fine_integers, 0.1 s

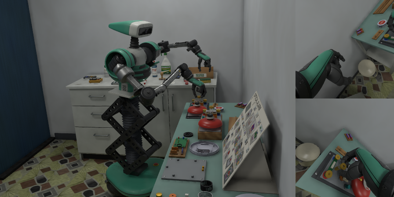R 487 63 77, 0 -1 -100, 96 28 -1, 22, tips 15 28 125, 25 64 126, 7 67 125, -10 41 58, -21 40 53. L 433 364 193, 1 0 -100, -100 9 -1, 41, tips 15 -9 125, 15 -85 126, 6 -43 74, -10 -40 66, -21 -39 59. Base. Camera 1156 -1818 648, -47 84 -28, 88 47 -7
48706,6291,7724,18895,25069,-158,2180,1463,2848,12460,2517,6375,12577,692,6682,12538,-976,4099,5837,-2115,4032,5296,43294,36389,19322,-21137,23157,-44,4053,1514,-852,12451,1484,-8487,12554,618,-4324,7399,-952,-4044,6594,-2104,-3937,5922,0,0,0

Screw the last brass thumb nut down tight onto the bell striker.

48665,6321,7748,11400,29342,-21,1704,1460,2990,12457,2367,6088,12573,582,6249,12551,-976,3999,6635,-2116,3931,5994,43308,36354,19333,-21135,23155,-30,4040,1511,-862,12452,1486,-8505,12555,619,-4325,7410,-953,-4043,6598,-2166,-3925,5915,-1,10,4
